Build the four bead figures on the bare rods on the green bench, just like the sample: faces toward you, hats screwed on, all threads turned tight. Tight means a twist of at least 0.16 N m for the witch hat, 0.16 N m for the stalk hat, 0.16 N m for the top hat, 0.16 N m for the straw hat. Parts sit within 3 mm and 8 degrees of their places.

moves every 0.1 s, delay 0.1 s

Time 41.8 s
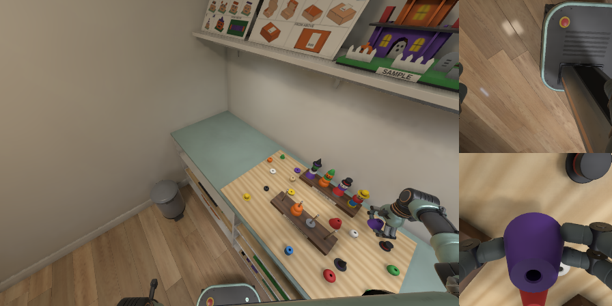C544 R665684319500600499485499401042t500468630i512527631m488528630e622599259 L436702248500600500600500505126t500575645i512426647m488426647e437609177

R499483499
R497467500501499499500
R489456504502492499500t500506498i500495498m500495499
R476455508501484501500t500505498
R461464513500473501500
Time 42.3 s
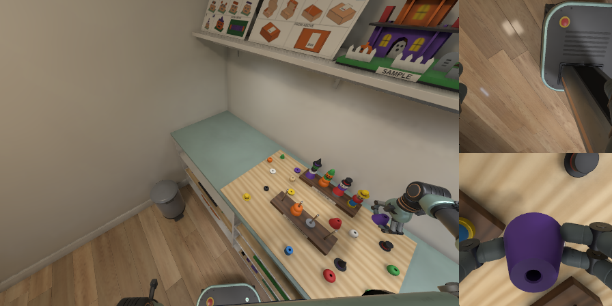C544 R662670321501600501493501400042t500468630i512527631m488528630e628591252 L435702248500600500600500505126t500575645i512426647m488426647e437609177

R451479518499463500500
R446490520499459500500i500496498m500496499
R446496521500459501500
R446498521500459501500
R445498521500459500500
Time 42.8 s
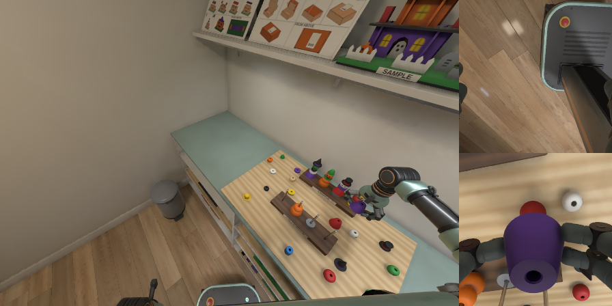C544 R635662330500600500558500419042t500468630i512527631m488528630e628592251 L436702248500600500600500505126t500575645i512426647m488426647e437609176

R444498521500458500500
R445498521500459501500
R445498521500459501500
R445498521501458500500
R446499520501458500500
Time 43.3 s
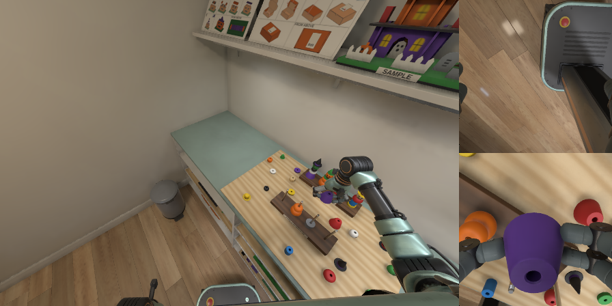C544 R606662342500600500599500484042t500468630i512527631m488528630e610611262 L436702248500600500600500505126t500575645i512426647m488426647e438609176

R446499520500459500500
R446498520500459500500
R447498520500459500500
R457499515500467500500
R468498511500476500500
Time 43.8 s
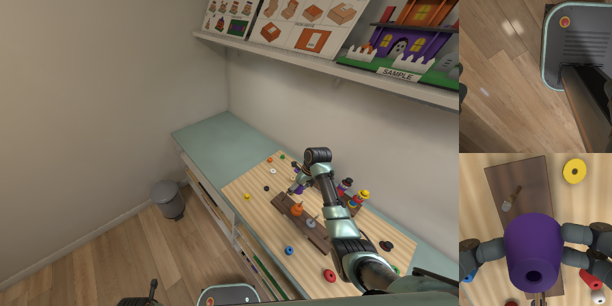C544 R577662353500600500583500556042t500468630i512527631m488528630e582622275 L436702248500600500600500505126t500575645i512426647m488426647e438609176

R483498505501486500500
R494499501
hold
hold
hold
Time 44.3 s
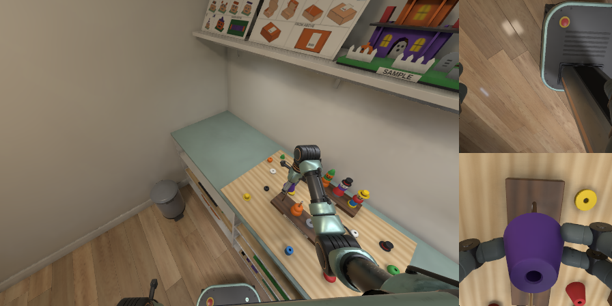C544 R571662355500600500572500569042t500468630i512527631m488528630e574623278 L436702248500600500600500505126t500575645i512426647m488426647e438609176

R500499499500500500500
R500501499
R500505499
R500507498
R500507498
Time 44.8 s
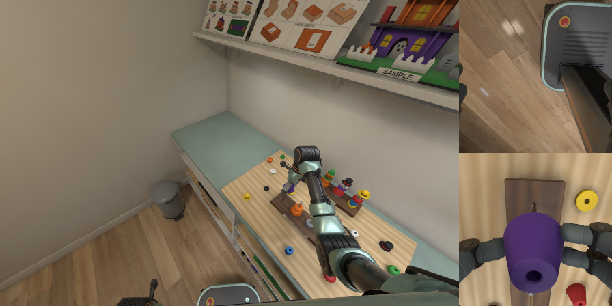C544 R571663355500600500572500569042t500468630i512527631m488528630e574623278 L436702248500600500600500505126t500575645i512426647m488426647e438609176

R500508499
R499509499
R499514499
R500522499
R500527500496500496500
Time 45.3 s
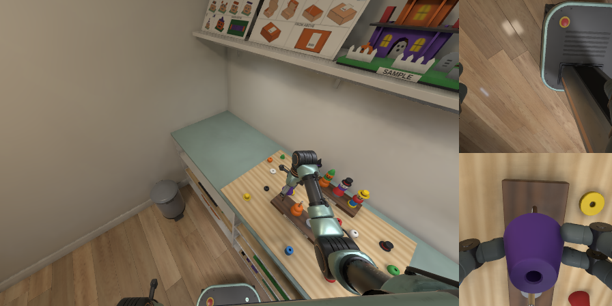C544 R571670355500600500572500569042t500468630i512527631m488528630e573624277 L436702248500600500600500505126t500575645i512426647m488426647e438609176

R500527501488500489500
R498522502484500485500
R497517502485500485500
R498514501487500486500
R499514500489500488500i500498500
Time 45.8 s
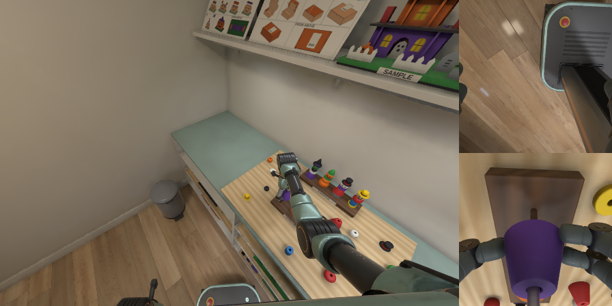C544 R571683355520595478572500569042t500468630i512526629m488528631e562620287 L436702248500600500600500505126t500575645i512426647m488426647e438609176

R500518499494500494500
R500520499
R500516499
R500509499500500500500
hold
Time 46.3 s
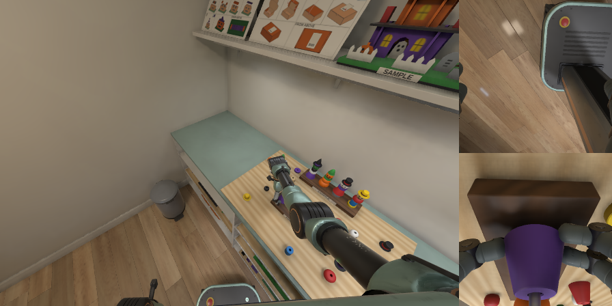C544 R571692355528591471572500569042t500468630i512526630m488528631e557612297 L436702248500600500600500505126t500575645i512426647m488426647e438609176

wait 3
R501499499
R501500499
Ri500499501
hold
hold
R501499499t500503499m500497499
R501498499t500501500i500499500m500499500
Rt500499500i500501499m500501500
